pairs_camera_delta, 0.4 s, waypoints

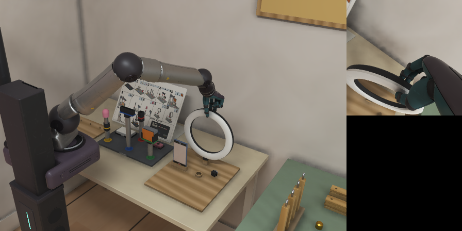R 163 -13 1616, -2 88 47, 57 -38 73, 19, tips 15 28 124, 24 62 125, 6 62 125, -10 40 62, -21 40 56. Base. Camera 1781, 2 -88 -47

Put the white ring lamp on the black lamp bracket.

position x=+1 y=-26 z=-14 rotation rx=+0.0 ry=+0.1 rz=+0.0 grip=-15 thumb thumb_x=+2 thumb_y=+22 thumb_z=-7 index index_x=-2 index_y=-10 index_z=-4 middle middle_x=-1 middle_y=-12 middle_z=-5 ring ring_x=+0 ring_y=+1 ring_z=-5 little little_x=+0 little_y=+1 little_z=-3 | base forward=+0 left=+0 turn_left=+0.0
